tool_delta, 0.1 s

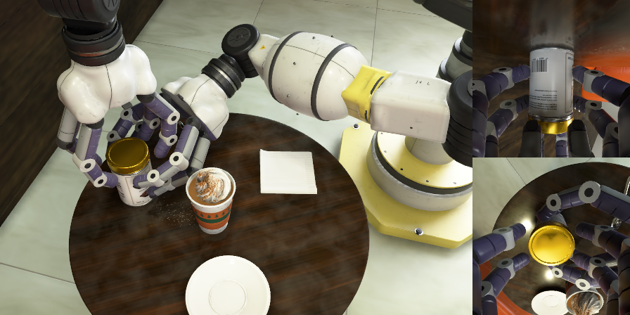R -207 624 546, 0 100 1, 76 0 65, 84, tips 29 -55 234, 29 54 234, -29 54 234, -29 -54 234. L -202 683 554, -67 41 -62, 68 0 -73, 68, tips 29 47 234, 29 -47 234, -29 -47 234, -29 47 235. Camera 1228, 0 76 65, 100 0 0

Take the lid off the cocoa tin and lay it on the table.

R500500504500500501502t500502501i500498499m500498499r500502500 L500500500500500500485t500490498i500517497m500515497r500484497
